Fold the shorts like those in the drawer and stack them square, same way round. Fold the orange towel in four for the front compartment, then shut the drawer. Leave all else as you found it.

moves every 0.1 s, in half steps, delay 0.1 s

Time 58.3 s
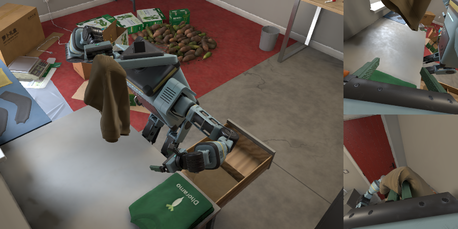C542 R438679511539517410408500460006e378719604 L493772469434557549560500580110e572771500

hold
hold
hold
R496508497
R493518495
R489528490
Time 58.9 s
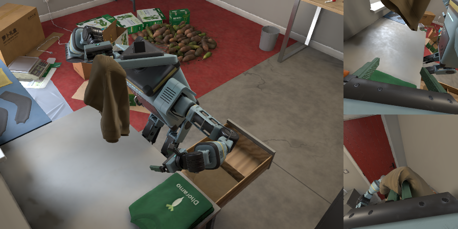C542 R438680510539517410408500460006e377720604 L493772469434557549560500580110e572770500

R488534488
R484542485
R482548485
R480556485
R482564485
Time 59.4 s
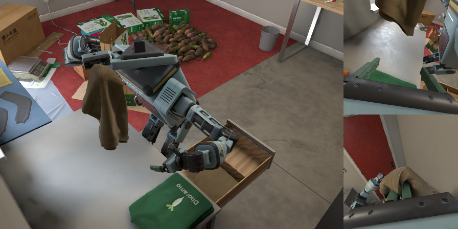C542 R434690507539517410408500460006e373726604 L493772469434557549560500580110e572771500

R486570488
R489572490e477538506
R495572495
R498572500
R500574500
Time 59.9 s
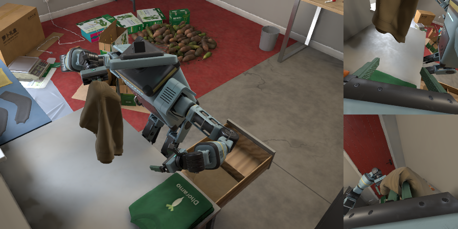C542 R431709504539517410408500460006e366737605 L493772469434557549560500580110e572771500

R498574498
R498566500
R500558500
R500548500
R500542500
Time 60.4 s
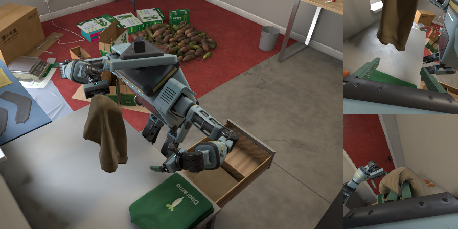C542 R430727504539517410408500460006e362749606 L493772469434557549560500580110e572771500

R500532500
R500524500
R500512500
R502504500
hold
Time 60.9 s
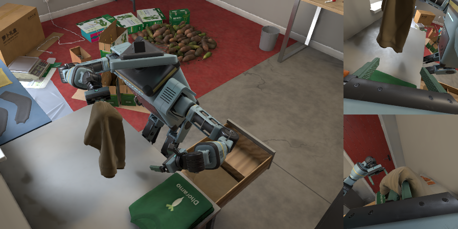C542 R430736504539517410408500460006e361755607 L493772469434557549560500580110e572771500

hold
hold
hold
hold
hold
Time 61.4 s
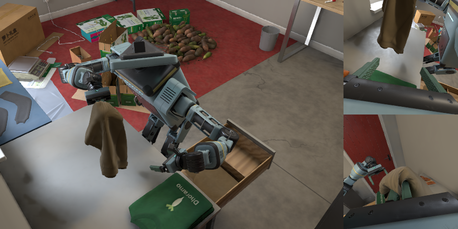C542 R431736504539517410408500460006e361755607 L493772469434557549560500580110e572771500

hold
hold
hold
hold
hold
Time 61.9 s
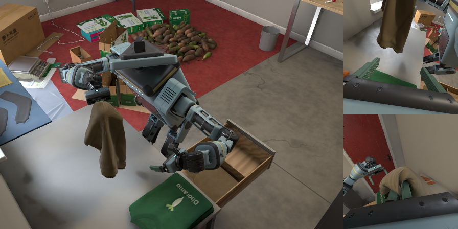C542 R431736504540517410408500460006e361755607 L493772469434557549560500580110e572770500

hold
hold
hold
hold
hold
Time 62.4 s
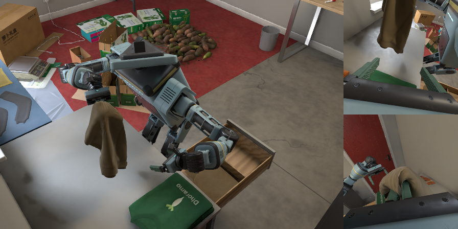C542 R431736504540517410408500460006e361755607 L493772469434557549560500580110e572771500

hold
hold
hold
hold
hold
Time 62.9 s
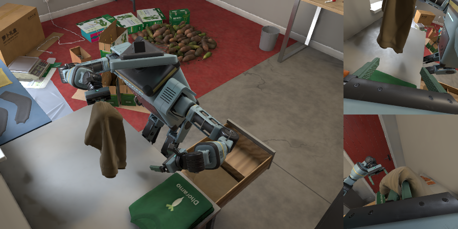C542 R431736504540517410408500460006e361755607 L493772469434557549560500580110e572771500

hold
hold
hold
hold
hold
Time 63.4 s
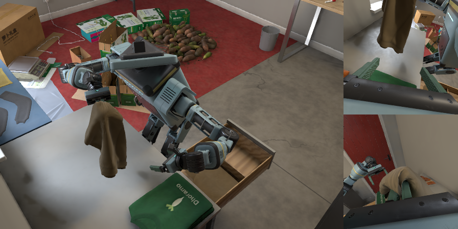C542 R431736504540517410408500460006e361755607 L493772469434557549560500580110e572771500

hold
hold
hold
hold
hold
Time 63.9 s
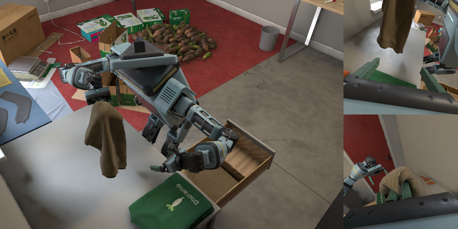C542 R431736504540517410408500460006e361755607 L493772469434557549560500580110e572771500

hold
hold
hold
hold
hold
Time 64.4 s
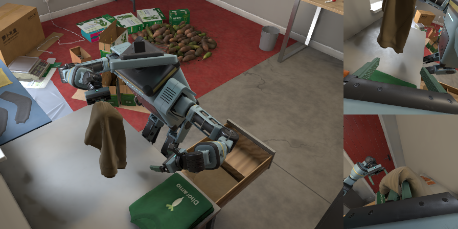C542 R431736504540517410408500460006e361755607 L493772469434557549560500580110e572771500

hold
hold
hold
hold
hold
hold
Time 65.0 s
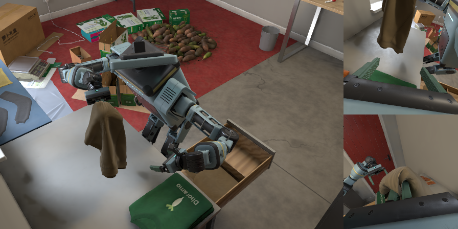C542 R431736504540517410408500460006e361755607 L493772469434557549560500580110e572771500

hold
hold
hold
hold
hold
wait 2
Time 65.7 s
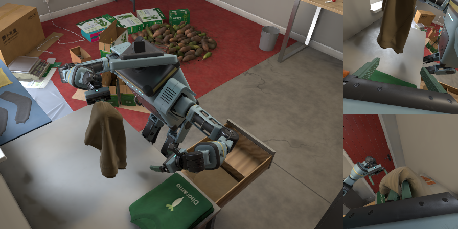C542 R431736504540517410408500460006e361755607 L493772469434557549560500580110e572771500

hold
hold
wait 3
R500500500500502500500
R496500497500504500500 L500500502
R495500495500504500500 L497500504498498500500
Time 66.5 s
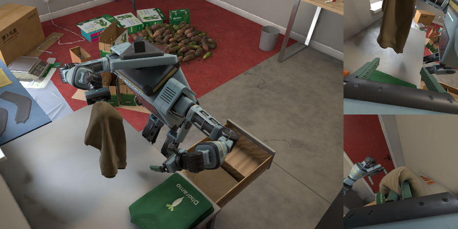C542 R431736504539518409408500461006e361755607 L493772469434557549560500580110e572771500

R493502495500506498500 L497500504498496498500
R491502492502508498500 L497498504498496498500
R491502492502508500500 L495498505498496498500
R489502490502510500500 L495500505499496496500
R487504490502510500500 L495500505499496496500
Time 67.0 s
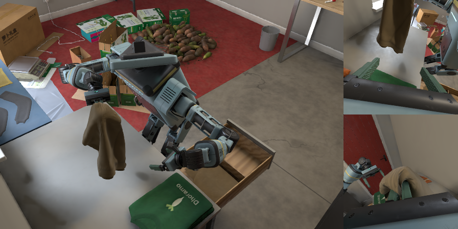C542 R428737502533519407406501467006e362754606 L492772470434559546557500582110e572771500

R487504490502510500500 L493500505498496498500
R487504490502512500500 L493500507498496498500
R488504488502514500500 L495498507499494496500
R486504488502514500500 L495498507499494496500
R484506487504514501500 L493500507499494496500
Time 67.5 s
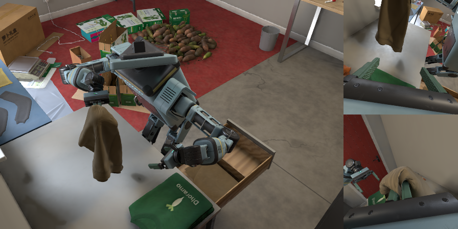C542 R425738499522522405403501478006e363754604 L490772471434562542553499585110e573772501

R482506487504516501500 L491500507497494495500
R482506485504516499500 L491500509497494495500
R482506485504518499500 L492500509497492493500
R480506485504518501500 L492498509497492493500
R480508483504518501500 L491498509497492495500
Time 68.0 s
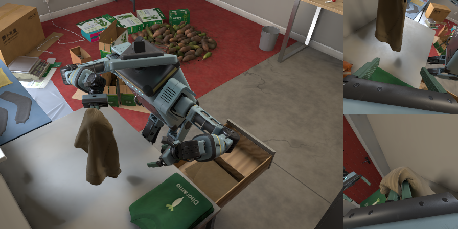C542 R420740495508527404400502492006e366752601 L488772473435567536548499588110e573772501

R479508482506520501500 L490500511497492495500
R477508482506522501500 L490500511497492493500
R477508482504522501500 L490498511497492493500
R475510482504522501500 L488498512497492493500
R477510482506522501500 L488500512497490493500
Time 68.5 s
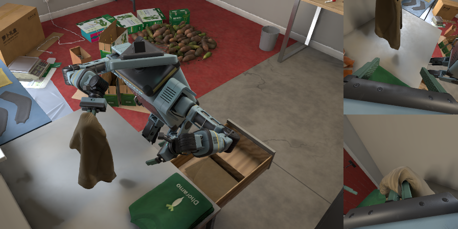C542 R414743490490531406401502511006e370750597 L485772476436571529541500591110e573773502

R476510486506524499500 L488500512497490491500
R479514493506524499500 L488500512497490491500
R481522503510520500500 L486502512495490491500
R485532516512514498500 L486502514497490491500
R491540533515508496500 L485502516500490490500
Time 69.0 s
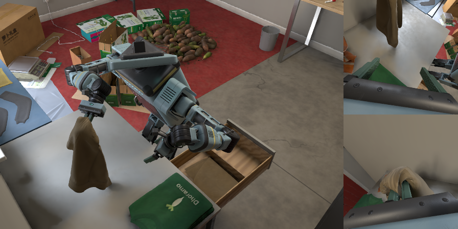C542 R408747488472539412405500530006e375747592 L482772479439576521532500595110e573771501

R497548546519504495500 L485502516500492490500
R500550553519502493500 L486504514500492490500
R501552557519502493500 L486506514500490490500
R501554559519502493500e479522517 L484506514500490488500
R501554557519502493500e481526515 L483504516500492488500
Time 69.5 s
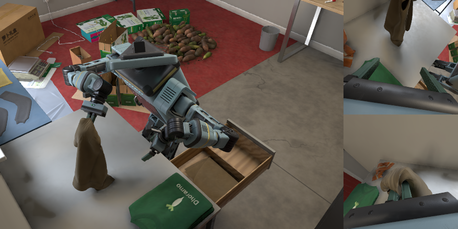C542 R408761501472555421406500533006e370750596 L478773483445582515524498597110e571768499

R501554557519502493500 L485504516500492490500
R503550559519502495500 L485504516500492490500
R503552559519502495500 L486506514500490488500
R501552557519502493500 L483506516500490488500
R501554557519502493500 L483506516500492490500
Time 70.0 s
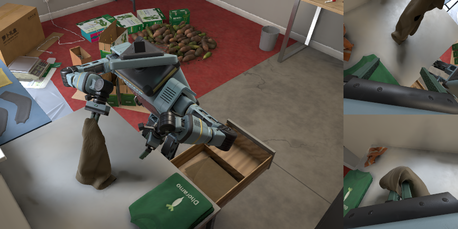C542 R408775517475569432406500535006e365756601 L474774488453588511515496599110e568763495

R501554559519502493500 L486506514500492490500
R503552559521500493500 L486506514500492490500
R500552561522500491500 L485504516500490490500
R498552561522502491500 L483504516500490488500
R498552561522502491500 L483504516500492488500
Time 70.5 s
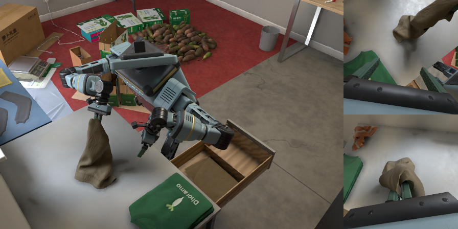C542 R409789533480582447406501535006e361762607 L470776492461592507506495600110e563756492

R501550559521502493500 L486506514500492490500
R501550559521502493500 L486506514500492490500
R500550561522502491500 L485504516502490490500e470480485
R498552561522502491500 L485504516502490490500e470480487
R498550561520502491500 L485504516500492490500
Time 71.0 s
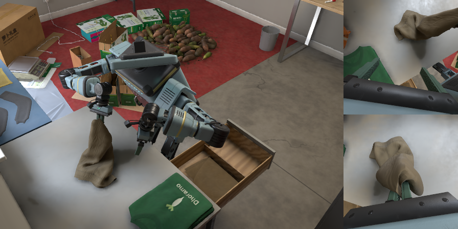C542 R409803549486592464407500537006e357768614 L465777496470595504497495600110e556749488

R499548559519502493500 L486504514500492490500
R499544557519502493500e487504530 L486504514500492490500
R499544555519502493500e487496528 L488504514500492490500
R498540552519502493500e489504529 L488504514500492490500
R500538553517502493500 L488504512502492490500
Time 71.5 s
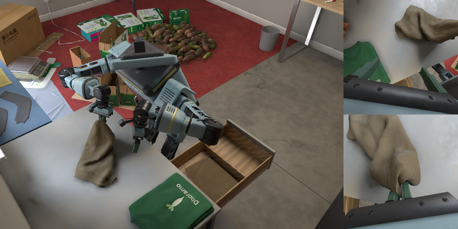C542 R409816565492598481408500538006e353773622 L462778500479598502489496599110e549743486

R498532550515502494500 L488502510501494492500
R496532550513500494500 L488504510499494492500
R494528548513500494500 L488502512499494492500
R494526548513500496500 L490502513499494492500
R495524544511502496500 L490502511499494494500e477492494
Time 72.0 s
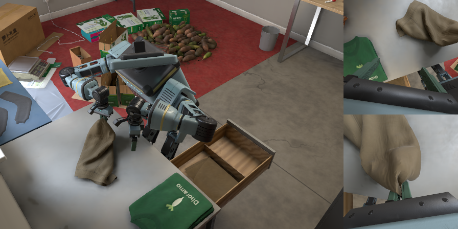C542 R408824578498600494408500539006e351777630 L458779503487599501483497598110e541737485

R497524542511502496500 L491502509501494494500
R497522542511500496500 L491502509501494494500
R496520540511500498500 L492502509499496494500
R496520536509502497500 L492502509499496494500
R495518534509502497500 L492502509501496494500
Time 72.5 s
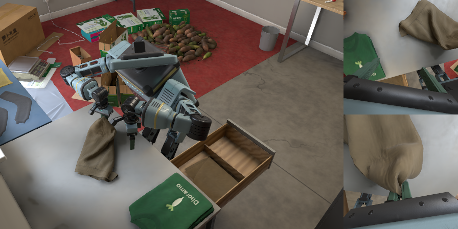C542 R407831589501600504408500539006e350781639 L456780506492600500478498598110e535734484

R495516532507500495500 L493502507501496494500
R497516530507500497500 L493502507501496496500
R498514528507500497500 L493502507501496496500
R498512524507500497500 L495500505499496496500
R498512522507500497500 L495500505499496496500
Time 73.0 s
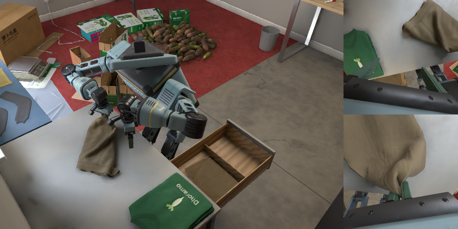C542 R406835597505599510408500540006e350783646 L454780507497600500474499597110e530731484

R498512522506502499500 L495500505
R497510518504502499500 L497502506500498498500
R497508516504500499500 L497502504500498498500
hold
hold
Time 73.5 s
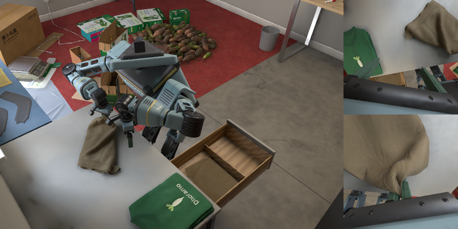C542 R406837602506599514408500540006e350784650 L453781509499600500472500596110e527729484

R500500500
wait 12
R500500500500500500540
R500500500500500500540
R500500500500500500540
R500500500500500500540
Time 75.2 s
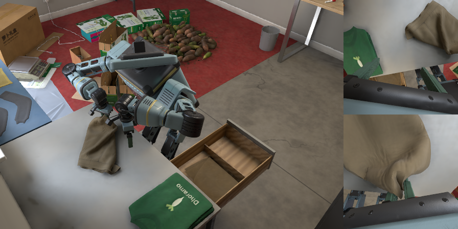C542 R405838602506599514408500540022e350784651 L453781509499600500472500596110e527729484

R500500500500500500540
R500500500500500500539
hold
hold
hold
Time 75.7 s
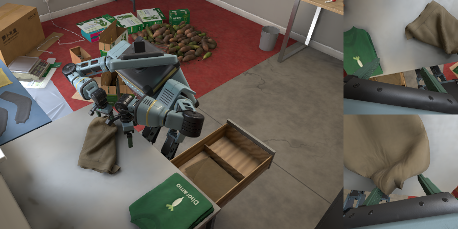C542 R406838602506599515408500540090e350784651 L453781509499600500472500596110e527729484

hold
hold
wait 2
R498488500 L496508501500498500460
R498476498500498500500 L491516503500494500460
R497462495 L488526502500492502460
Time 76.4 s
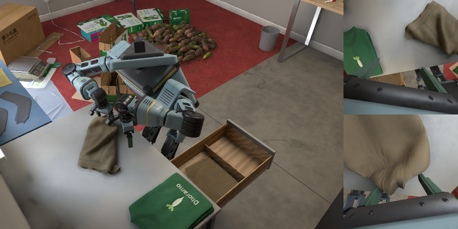C542 R405837602506599515408500540090e349784650 L453781509499600500471500596109e527729484

R495452495500496500500 L486534502498490502465
R493444491500494500500 L481542503497488504500
R490438484500492500500e493458483 L477548504497486506500
R486434471496488499500e493454479 L475554504497484506500e475516490
R482432461494482501500e496452477 L473558504497482506500
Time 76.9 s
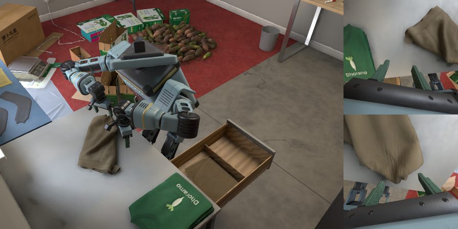C542 R404823600505599514407500536090e348776647 L448791510497600498462501592059e522730483

R479436452492480501500e498442475 L473562504497482504500
R477438444492478501500e500438472 L471560503497482506500
R477440442492478501500 L471560503497482506500
R477438442491478503500 L473558502497482506500
R478444446491480503500e506450477 L475556502497482506500
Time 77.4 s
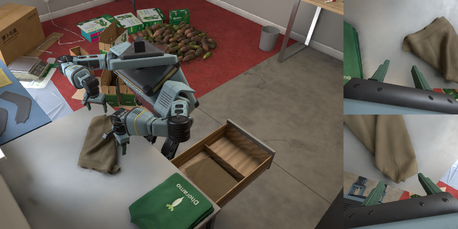C542 R398806586503600508402501518090e347762641 L441807511493600494447501585059e513734481

R482450448492482501500e507446481 L477550504499484506500
R483456455492484501500 L479544503499486504500
R486464463494486501500 L482536501497490504500
R488472472496490501500 L486528502497492504500e482514497
R491478480496492501500 L491520503500494502500e486516498
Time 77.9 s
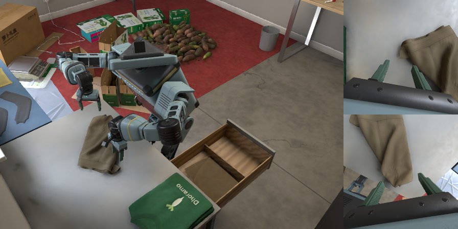C542 R393793574501600502400501501090e349752635 L435820512490599492436500577059e504738480

R496488489 L496512501500496500500
hold
hold
hold
L500506500500500500484
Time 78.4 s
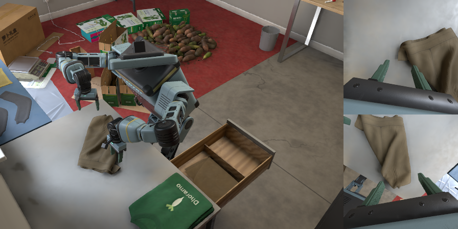C542 R392790571500600500400500498090e350751634 L434823512490599491434500575059e502740480

L500516500502500498500
L500526500505500497500
L500530500505500495500
L500538502505500493500
L500546502508500491500
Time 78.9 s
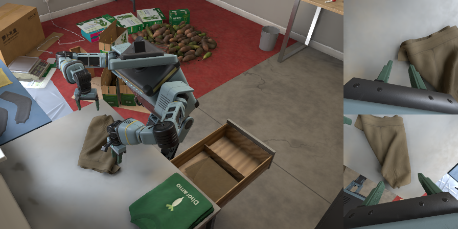C542 R392791571500600500400500498090e350751634 L434828512492599493434500575043e500742479

L500550500508500491500
L500548500507500493500
L500546502505500495500e488532496
L500548502505500497500
L500542500
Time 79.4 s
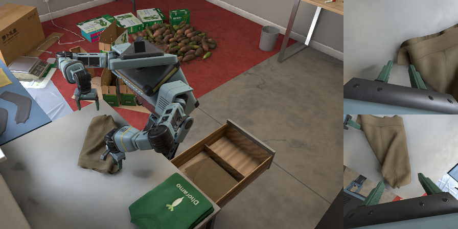C542 R392791571500600500400500498090e350751634 L434840512499600499434500575043e495749479

L500536500
L500528500
L500520500
L502512498
hold
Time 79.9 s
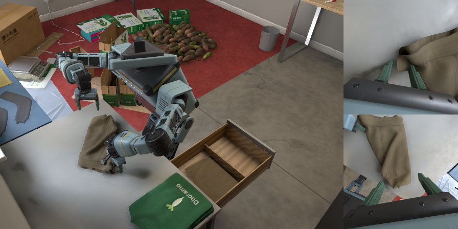C542 R392790571500600500400500498090e350751634 L434848512499600500434499575043e492754479

hold
hold
hold
L502506498498500498497
L502504498
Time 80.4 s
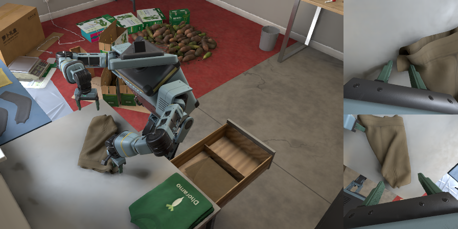C542 R392791571500600500400500498090e350751634 L434848512498600501434498575042e493754479

L502504498499498496497
hold
L502504498498500498497
hold
L502504498498500498497
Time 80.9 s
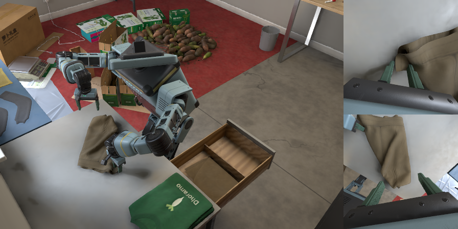C542 R392790571500600500400500498090e350751634 L434848513499600501434499575035e493754479

hold
L502504498498498498497
hold
L504504499498500498497
hold
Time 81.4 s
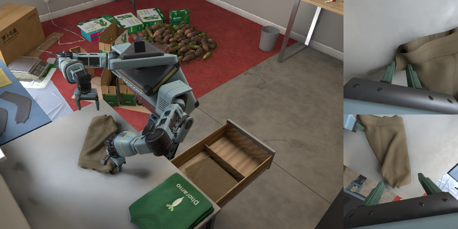C542 R392790571500600500400500498090e350751634 L434848513499600500434499575027e492754479

L502504498500500498497
L502504498
L502502498500500500497
hold
L500502500498500500497
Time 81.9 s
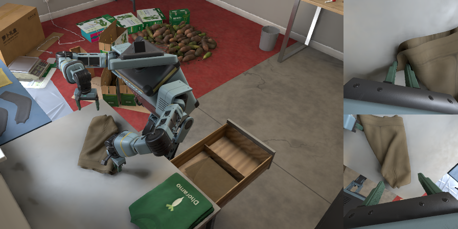C542 R392790571500600500400500498090e350751634 L434848512499600500434499575021e493754479

L500502500
L500502500500500498497
hold
L500502500500500500497
hold
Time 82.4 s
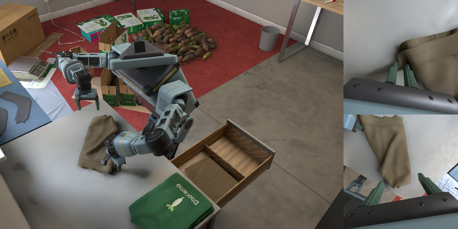C542 R392790571500600500400500498090e350751634 L434848512500600500434500575015e492754479

L502502500500500500497
L502502500500500500493
L500502500500500500494
L500504500
hold
